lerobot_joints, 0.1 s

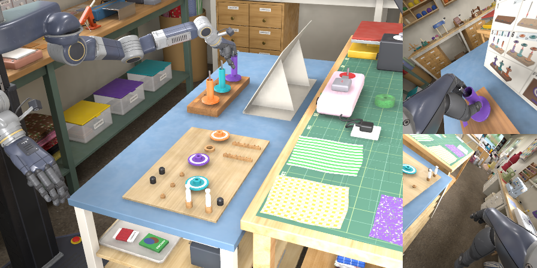R joints 43 49 -34 118 34 -115 18, 457 -260 172, 0 0 -100, 100 0 0, 96, tips 15 -12 123, 21 106 124, 4 106 125, -13 107 122, -28 104 102. L joints 82 75 -57 41 34 -61 49, 374 828 104, 21 7 -97, -1 -100 -7, 8, tips 28 -31 124, 16 -63 125, 7 -45 62, -10 -43 56, -22 -42 51. Torso joints 528. Base. Camera 1282 -827 808, -48 73 -48, 85 53 -5
{"right_j1.pos": 43.1, "right_j2.pos": 48.5, "right_j3.pos": -34.5, "right_j4.pos": 118.0, "right_j5.pos": 34.5, "right_j6.pos": -114.9, "right_j7.pos": 17.7, "right_grip.pos": 100, "right_thumb_x.pos": 15.0, "right_thumb_y.pos": -11.9, "right_thumb_z.pos": 123.1, "right_index_x.pos": 21.1, "right_index_y.pos": 105.6, "right_index_z.pos": 124.2, "right_middle_x.pos": 4.0, "right_middle_y.pos": 106.2, "right_middle_z.pos": 125.3, "right_ring_x.pos": -12.5, "right_ring_y.pos": 106.7, "right_ring_z.pos": 121.6, "right_little_x.pos": -28.2, "right_little_y.pos": 104.4, "right_little_z.pos": 102.2, "left_j1.pos": 81.9, "left_j2.pos": 74.6, "left_j3.pos": -57.0, "left_j4.pos": 41.2, "left_j5.pos": 34.4, "left_j6.pos": -60.7, "left_j7.pos": 49.0, "left_grip.pos": 8, "left_thumb_x.pos": 27.9, "left_thumb_y.pos": -30.8, "left_thumb_z.pos": 123.5, "left_index_x.pos": 15.7, "left_index_y.pos": -62.8, "left_index_z.pos": 125.0, "left_middle_x.pos": 6.8, "left_middle_y.pos": -44.8, "left_middle_z.pos": 62.5, "left_ring_x.pos": -10.4, "left_ring_y.pos": -43.0, "left_ring_z.pos": 56.1, "left_little_x.pos": -22.0, "left_little_y.pos": -41.6, "left_little_z.pos": 51.1, "t1.pos": 527.9, "forward.pos": 0.0, "left.pos": 0.0, "turn_left.pos": 0.0}

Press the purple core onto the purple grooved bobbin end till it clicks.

{"right_j1.pos": 42.8, "right_j2.pos": 48.9, "right_j3.pos": -34.4, "right_j4.pos": 117.9, "right_j5.pos": 34.5, "right_j6.pos": -115.1, "right_j7.pos": 18.0, "right_grip.pos": 100, "right_thumb_x.pos": 14.9, "right_thumb_y.pos": -11.9, "right_thumb_z.pos": 123.1, "right_index_x.pos": 21.1, "right_index_y.pos": 105.6, "right_index_z.pos": 124.3, "right_middle_x.pos": 3.9, "right_middle_y.pos": 106.2, "right_middle_z.pos": 125.3, "right_ring_x.pos": -12.6, "right_ring_y.pos": 106.7, "right_ring_z.pos": 121.6, "right_little_x.pos": -28.2, "right_little_y.pos": 104.3, "right_little_z.pos": 102.2, "left_j1.pos": 81.3, "left_j2.pos": 74.6, "left_j3.pos": -57.0, "left_j4.pos": 39.7, "left_j5.pos": 34.6, "left_j6.pos": -61.0, "left_j7.pos": 48.4, "left_grip.pos": 0, "left_thumb_x.pos": 19.0, "left_thumb_y.pos": -56.8, "left_thumb_z.pos": 113.6, "left_index_x.pos": 20.5, "left_index_y.pos": -35.5, "left_index_z.pos": 113.6, "left_middle_x.pos": 6.8, "left_middle_y.pos": -44.4, "left_middle_z.pos": 62.9, "left_ring_x.pos": -10.8, "left_ring_y.pos": -42.6, "left_ring_z.pos": 55.6, "left_little_x.pos": -21.4, "left_little_y.pos": -40.9, "left_little_z.pos": 51.3, "t1.pos": 527.2, "forward.pos": 0.0, "left.pos": 0.0, "turn_left.pos": 0.0}
